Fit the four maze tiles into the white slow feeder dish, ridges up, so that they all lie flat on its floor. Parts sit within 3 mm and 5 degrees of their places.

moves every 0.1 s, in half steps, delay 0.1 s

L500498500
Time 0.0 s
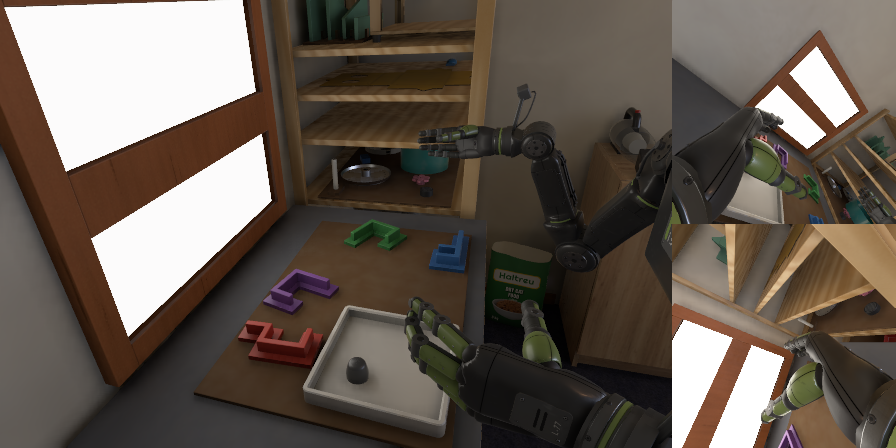C528 R552573489401496485485522596096t515488623i521606624m504606625r487607622l472604602e636637466 L531571336496504600600508504096t515512623i521394624m504394625r487393622l472396602e597639291

B503504500
B510514501
B520527503
B528537504
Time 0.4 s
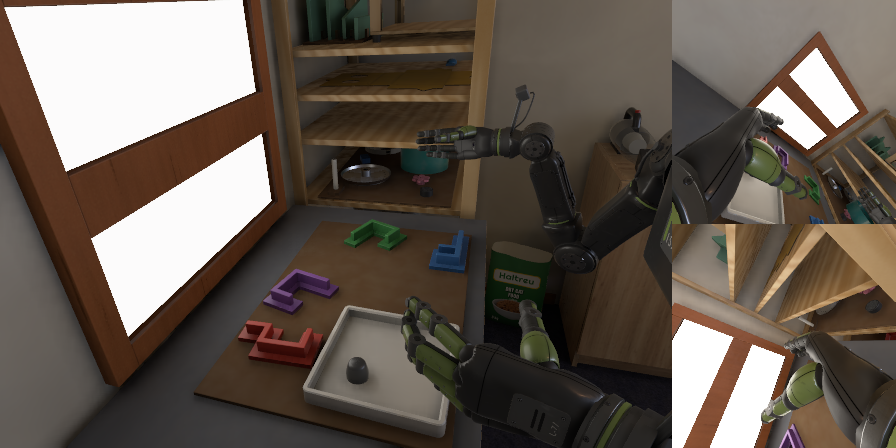C528 R549573487401496485485523596096t515488623i521606624m504606625r487607622l472604602e634637464 L529570335496504600600509504096t515512623i521394624m504394625r487393622l472396602e595639289

R487498491 B531542505
L495502498 B530541504
B525533503
B516521502
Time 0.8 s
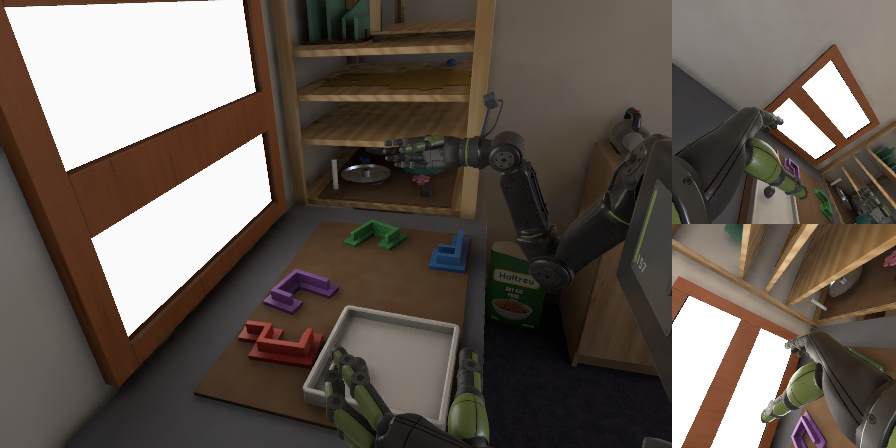C528 R527573472401497484484522596096t515488623i521606624m504606625r487607622l472604602e616637452 L509572319494503600600508505096t515512623i521394624m504394625r487393622l472396602e579639276

B506508501
hold
hold
hold
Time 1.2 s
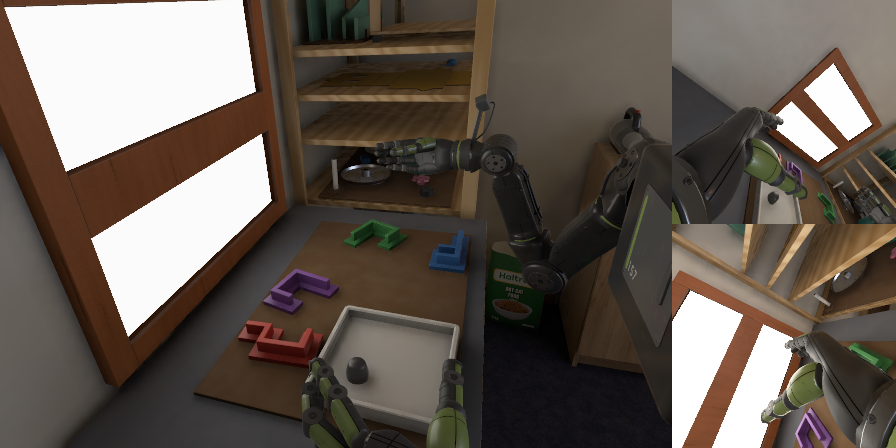C528 R525573471401496484483523596096t515488623i521606624m504606625r487607622l472604602e610637448 L507571318494504600599509505096t515512623i521394624m504394625r487393622l472396602e573639272

hold
hold
hold
hold
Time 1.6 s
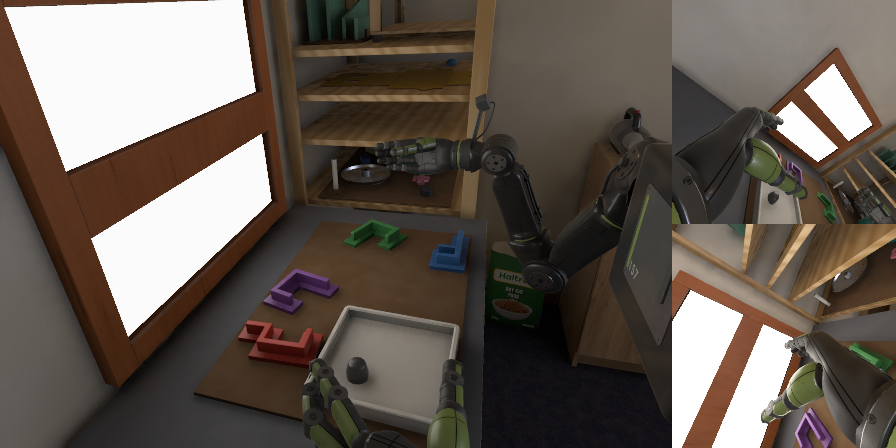C528 R524573470401497484483522596096t515488623i521606624m504606625r487607622l472604602e610637448 L507572317494504600600508506096t515512623i521394624m504394625r487393622l472396602e574639273

hold
hold
Ri501500500r500489501l500498501
Ri502500500m501500500r500458494l502476507
Rm502500500r502436467l506446496
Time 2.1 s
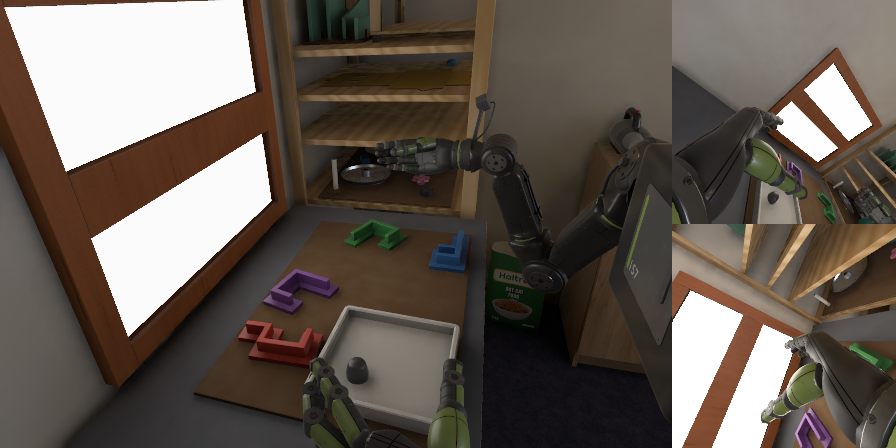C528 R525573470401496484483522596096t515488623i521606624m504606625r487605622l472604602e610637448 L507571317494504600600508506096t515512623i521394624m504394625r487393622l472396602e573639272

Ri502500500m502500500r503448447l507438468
Rr502475456l504461454
Rl502488462
hold
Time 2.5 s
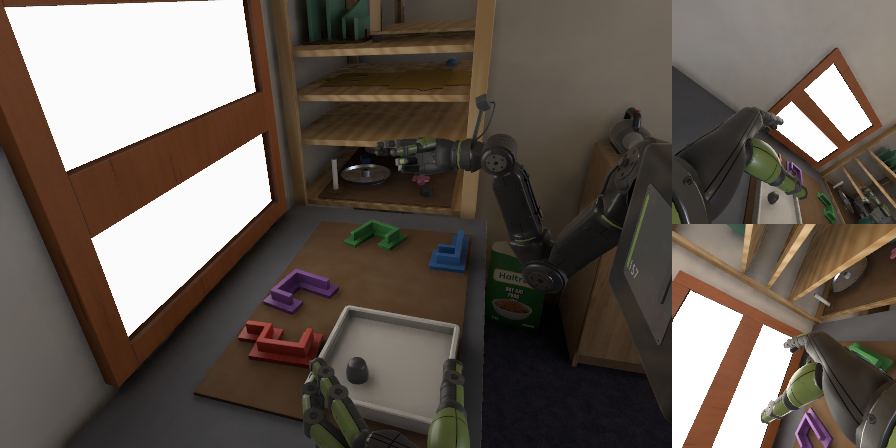C528 R525573470401497484483522596096t515488623i524605624m506606625r490540575l478538577e610637448 L507571317494504600599508506096t515512623i521394624m504394625r487393622l472396602e573639272

Rt500501500i500499500m500499500r500501495l501500494
R507504501501494493500t500512501i500485501m500488500
R520514504504484480500l500500499
R532528507508474467500t500515501i500487500m500488500
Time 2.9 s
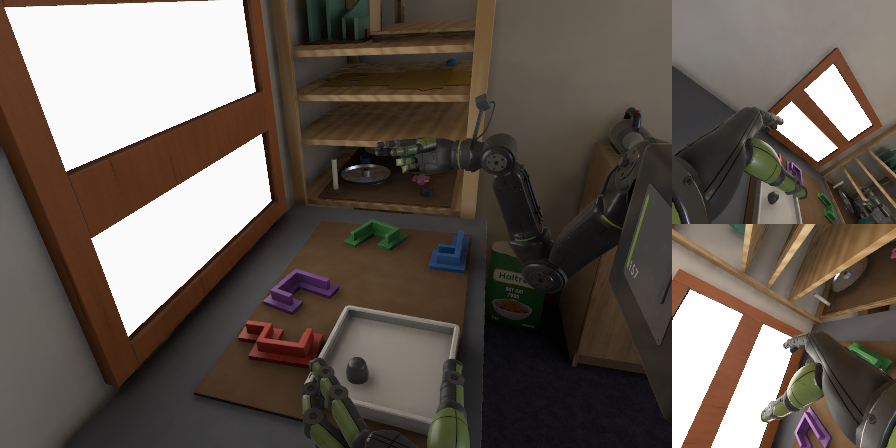C528 R525573470402498482482523596096t515491624i524601625m506603625r490540568l479539560e611637449 L507571317494504600600508506096t515512623i521394624m504394625r487393622l472396602e573639272

R540538509515464457500t500513500i500489500m500488500
R545540509519460453500t500513500i500488500m500488500
R546540507521458452500t500513500i500488500m500488500
R544542503525458455500t500512500i500488500m500488500
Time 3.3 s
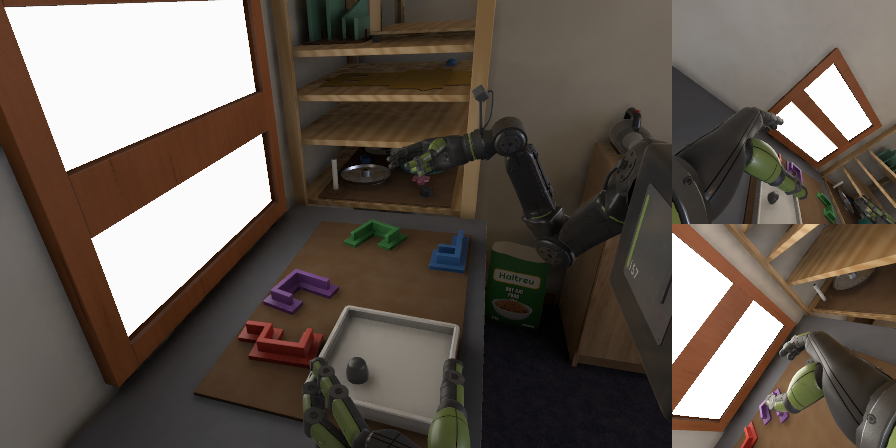C528 R533582471412528461466521592061t515509624i524583625m506587625r490540567l479539560e624629463 L507571317494504600599508505096t515512623i521394624m504394625r487393622l472396602e573639272

R544542503530458456500t500510500i500488500m500488500
R543542501533458457500t500509500i500495500m500488500
R542542500534458461500t500507500i500495500m500495500
R542544500538458464500t500503500m500495500
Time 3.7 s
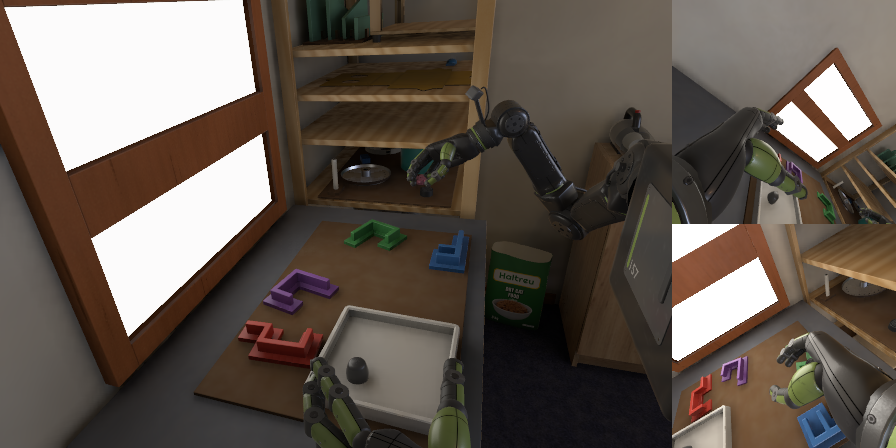C528 R544593471442563448445517582035t515521624i524570625m506572625r490540567l479539560e634618473 L507571317494504600599508505096t515512623i521394624m504394625r487393622l472396602e573639272

R542546500542458466500t500499500i500499500m500499500
R541546498544458472500t501506499i499496499m500495499r500500499l500500499
R542546495546458475500t500501500i500499500m500499500l501500500
R545546496549460476500t500507499i500496500m500497499r500500498l500500499
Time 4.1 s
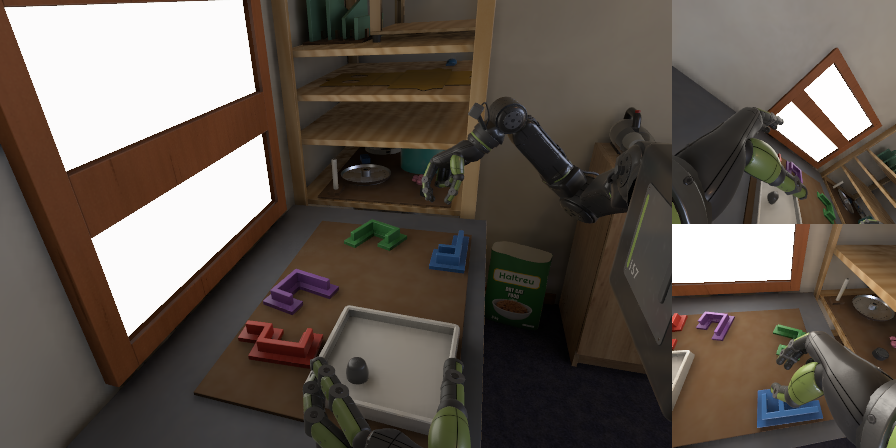C528 R555604472475587458425511565028t515525624i524567625m506568625r490540567l479539560e641611477 L507571317494504600599508506096t515512623i521394624m504394625r487393622l472396602e573639272

R545546496550460480500t500499500i500501500m500501500r501500500l500500501
R539548494545462487500t500499500r500500501
R535552494538468491500r500500501
R525546497528478493500
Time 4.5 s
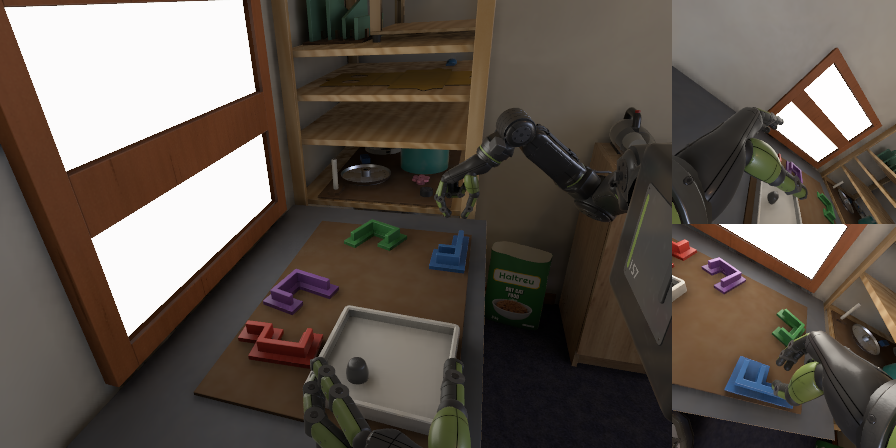C528 R565614472497599487410503543024t515528624i523566625m506567625r490540566l478539560e649611474 L507571317494504600599508505096t515512623i521394624m504394625r487393622l472396602e573639272

R513536498514488497500
R502522499504496500500
hold
hold
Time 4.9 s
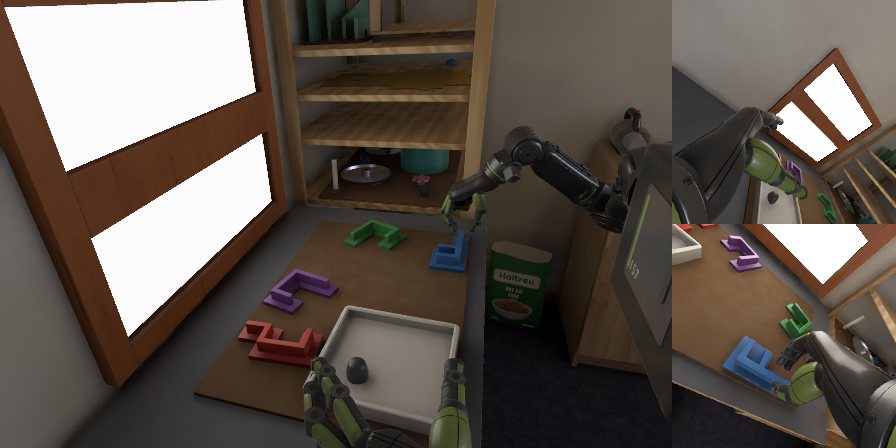C528 R569623472500600500406500533026t515526624i523567625m506567625r490540566l478539560e655615469 L507571317494504600599508506096t515512623i521394624m504394625r487393622l472396602e573639272

hold
hold
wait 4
R495516504
R495534507499498498500
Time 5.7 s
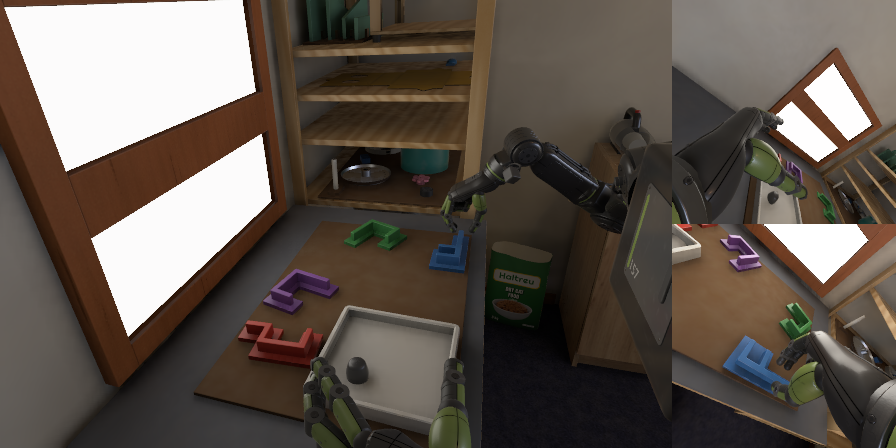C528 R569623472500600500406500534026t515526624i523567625m506567625r490540566l478539560e655615469 L507571317494504600599508506096t515512623i521394624m504394625r487393622l472396602e573639272

R496542506
R497538504
R498532501
R498526501
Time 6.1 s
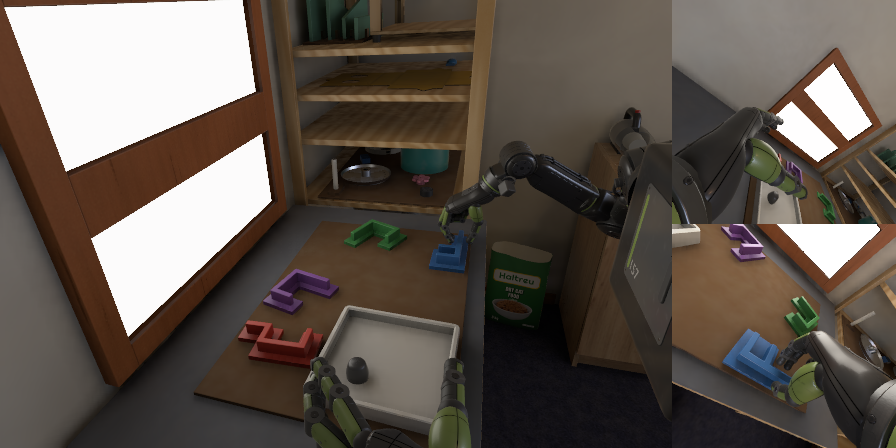C528 R568632473501600499406501533026t515526624i523567625m506567625r490540566l478539560e657618465 L507571317494504600599508506096t515512623i521394624m504394625r487393622l472396602e573639272

R500514500502500499500
R499504498
hold
hold
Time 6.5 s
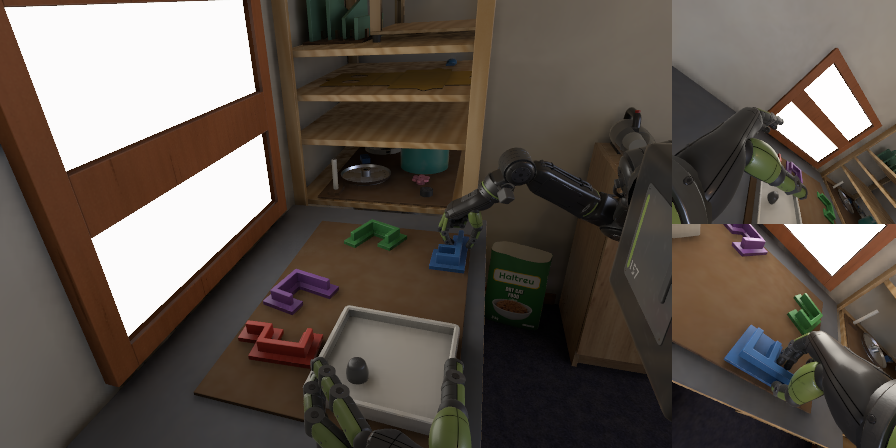C528 R568634473501600500406501533026t515526624i523567625m506567625r490540566l478539560e658619463 L507571317494504600599508506096t515512623i521394624m504394625r487393622l472396602e573639272

hold
Rt500504500i500496500m500496500
hold
Rt500504500m500496500
Rt500504500i500496500m500496500
Ri500496500m500496500
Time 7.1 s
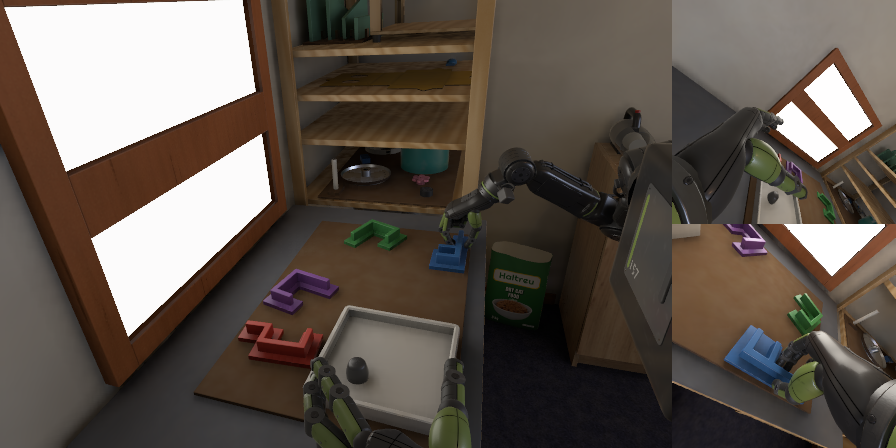C528 R568634473501600500406501533018t515530624i523563625m506563625r490540566l478539560e658619463 L507571317494504600599508506096t515512623i521394624m504394625r487393622l472396602e573639272

Rt500503500m500496500
Rt500503500i500496500m500496500
Rt500503500i500496500m500496500
Rt500499500i500496500m500495500
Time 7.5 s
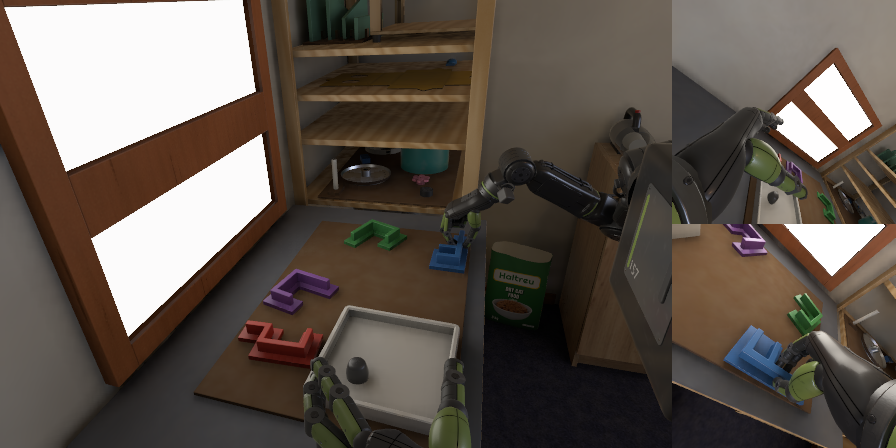C528 R568634473501600500406501533011t515533624i523559625m506559625r490540566l478539560e658619464 L507571317494504600599508506096t515512623i521394624m504394625r487393622l472396602e573639272

Rt500503499i500500499m500499499l501500499
Rt500508498i500499499m500498499r500500498l501500498
Rt501513496i499497499m500498498r500500497l501500497
R500488500i499496499m500496498r500500497
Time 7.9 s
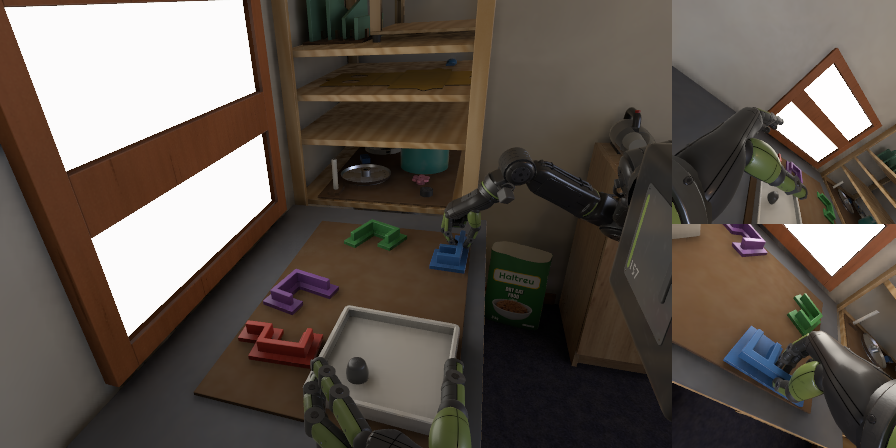C528 R568634473501600500406501533009t515533624i524558625m506557625r490540566l479539559e658619464 L507571317494504600599508506096t515512623i521394624m504394625r487393622l472396602e573639272

R500466500i499494499m500494498r500500497l501500497
R496442497500498500500i499494498m500494497r500500497
R494428492499494498500r500500497l500500498
R486434476497480495500r500500497l500500498
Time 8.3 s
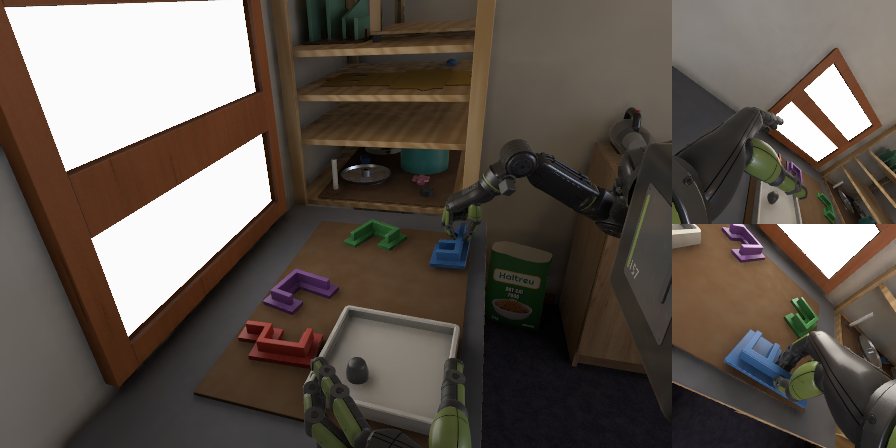C528 R568628473501600500405501532008t516535624i524558626m506558625r490540562l479539556e656617467 L507571317494504600599508506096t515512623i521394624m504394625r487393622l472396602e573639272

R475456452497462490500
R468480438498452487500m499495498r500501497l500501498
R468492435500450487500
R469498437500450487500e453436541
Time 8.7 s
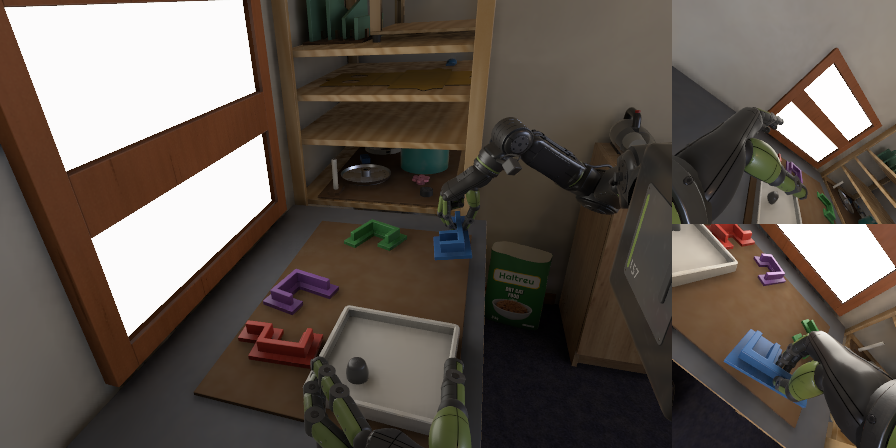C528 R564618464507600500401507509008t516535624i523558625m506557625r490540559l479539554e648605478 L507571317494504600599508506096t515512623i521394624m504394625r487393622l472396602e573639272

R470500439500452487500r499501498l500501498e439460530
R470500439500452487500e420500514
R470500439501452488500e406528499
R470498434504452489500r500502499l500501499
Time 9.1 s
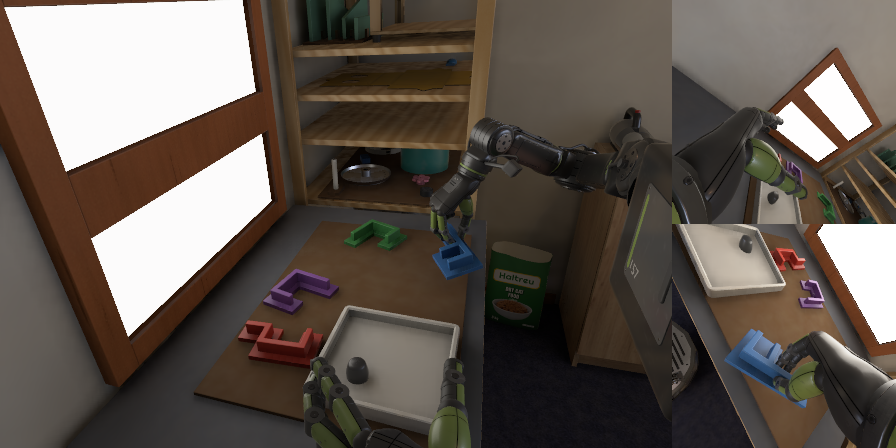C528 R558618452517598505405518474008t516535624i523558625m506557625r490541557l478541552e635597485 L507571317494504600599508506096t515512623i521394624m504394625r487393622l472396602e573639272

R464498422505440488500e380522483
R458498405507424488500e366496481
R455498398509414491500e365478474
R456496397508410494500e372470466
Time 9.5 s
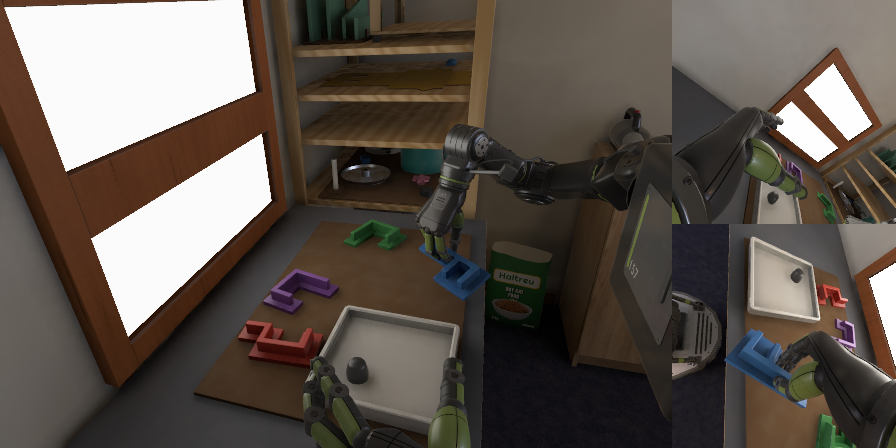C528 R551618435521596518429528436008t516535624i523558625m506557625r490543556l478542551e609601481 L507571317494504600599508506096t515512623i521394624m504394625r487393622l472396602e573639272

R458496400504406498500e389468463
R462498407498404501500e401478452
R463498416489404501500e415482448
R464498422484406499500e425486446
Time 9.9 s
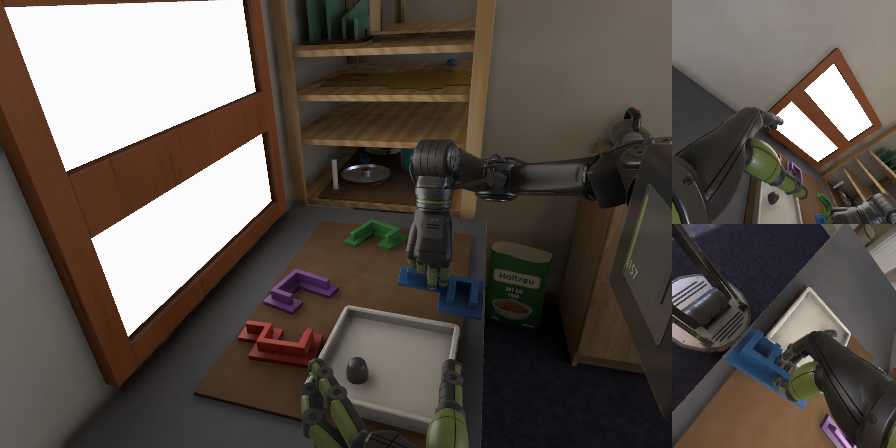C528 R541618415505595532486532406008t516535624i523558625m506557625r490543556l478542551e584595473 L507572317494504600600508506096t515512623i521394624m504394625r487393622l472396602e573639272

R466496430480406496500e429476446
R468496435479406493500e432468442
R466496439478408486500e429446437
R466498439481410483500e425426423
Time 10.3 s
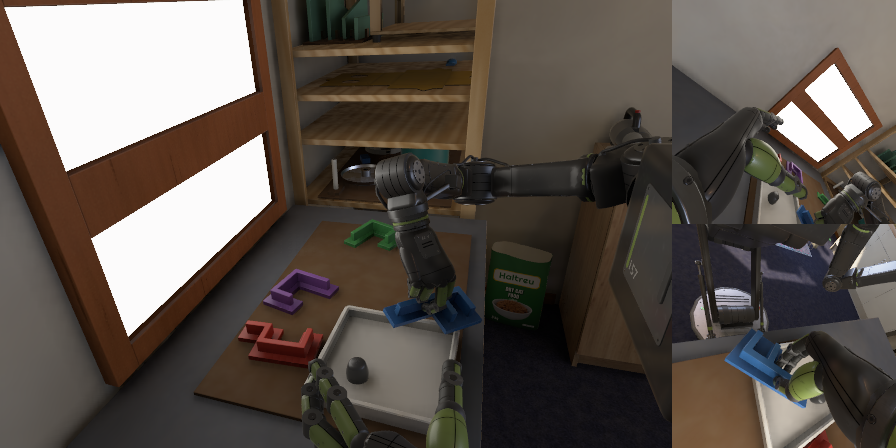C528 R533618398491598516552519417008t516535624i523558625m506557625r490543556l478542551e568590461 L507572317494504600600508506096t515512623i521394624m504394625r487393622l472396602e574639272

R468504449485420483500e437428422
R475512459489436487500e448442421
R486520476494460492500e468464444
R496524491496482497500e488488475
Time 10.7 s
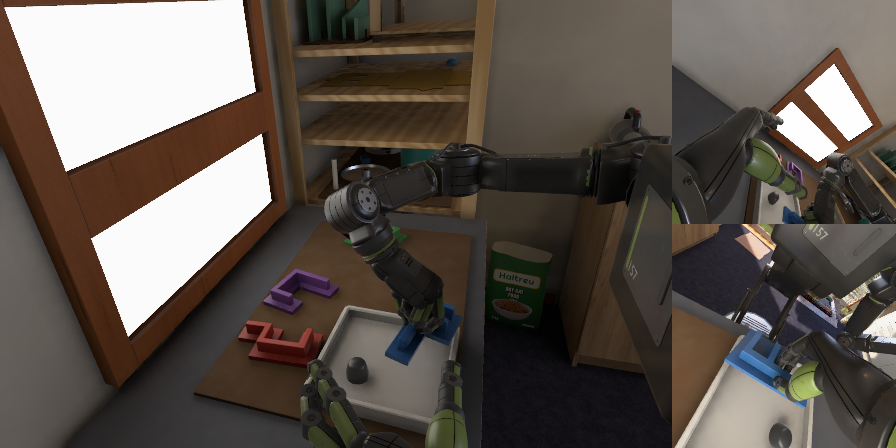C528 R526620386499600502591502459008t516535624i523558625m506557625r490543556l478542551e555576444 L506572317494503600600508506096t515512623i521394624m504394625r487393622l472396602e573639272

R500516500t500509497
hold
hold
hold
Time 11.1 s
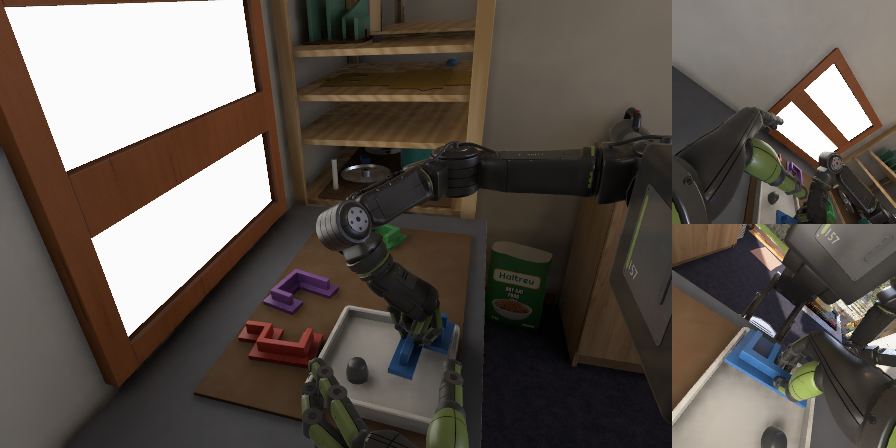C528 R525623385500600500594500466008t516535624i523558625m506557625r490543556l478542551e553574441 L507572317494504600600508506096t515512623i521394624m504394625r487393622l472396602e573639272

hold
R503498501
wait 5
R505496502
hold
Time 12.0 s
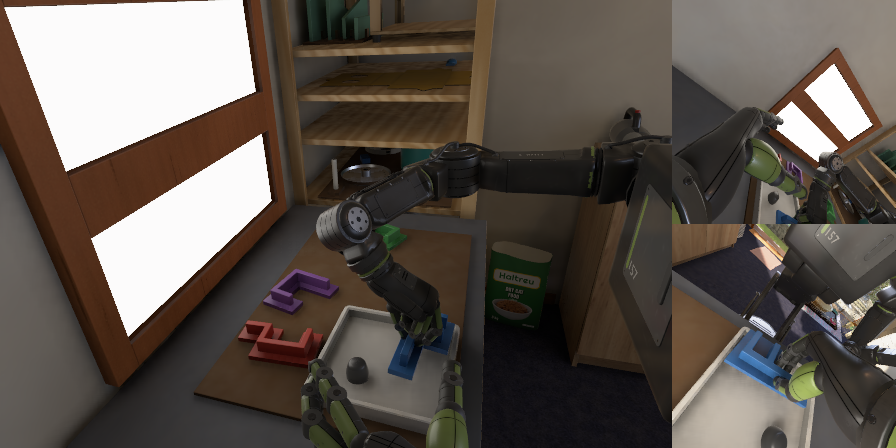C528 R525623385500600500594500466008t515535624i523558625m506557625r490543556l478542551e553574441 L507572317494504600600508506096t515512623i521394624m504394625r487393622l472396602e573639272

hold
hold
hold
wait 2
R497510499505494488500
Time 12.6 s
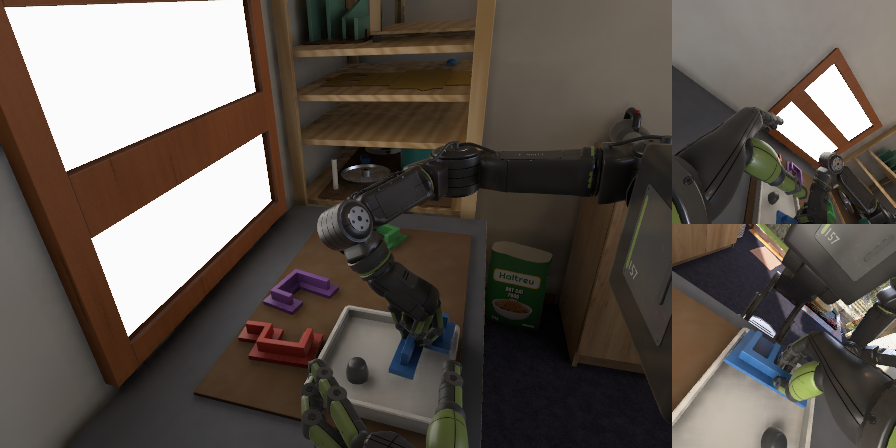C528 R525623385500600500594500466008t515535624i523558625m506557625r490543556l478542551e553574442 L507572317494504600600508506096t515512623i521394624m504394625r487393622l472396602e573639272

R491520495512490479500i499493497m500496498e480502441
R493522495510492484500e482494449
R497516499e496494482
R504514505e499502498
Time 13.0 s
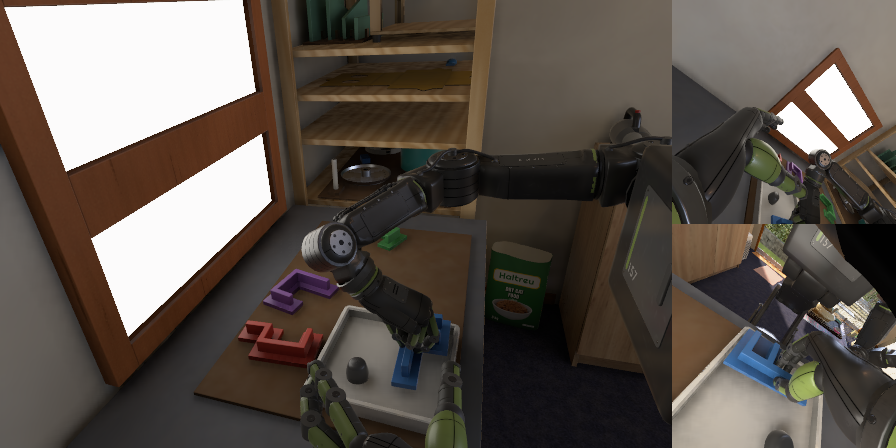C528 R524627384510599506595492470008t515535624i523557625m506557625r490543556l478542551e550575433 L506572317494503600600508506096t515512623i521394624m504394625r487393622l472396602e573639272

R507514505
R506514504
R503512501
R503510501
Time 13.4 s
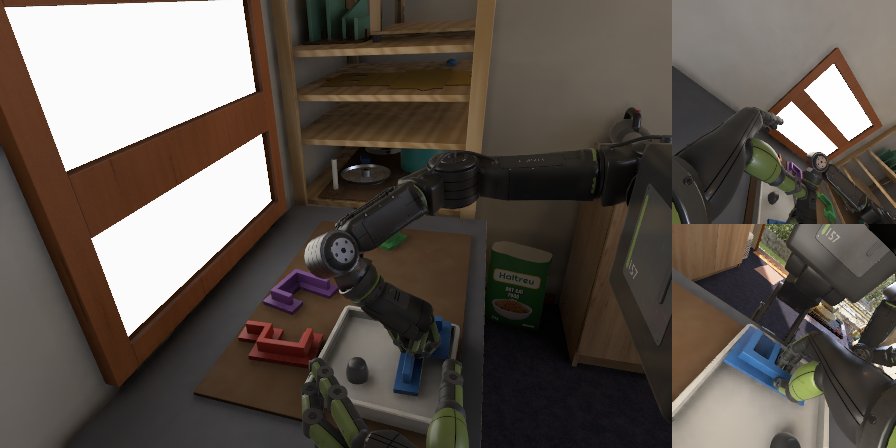C528 R525631385510599506595492470008t515535624i523557625m506557625r490543556l478542551e550576433 L507572317494504600600508506096t515512623i521394624m504394625r487393622l472396602e573639272

R504512503
hold
Rt501510498i499495499m500496499
hold
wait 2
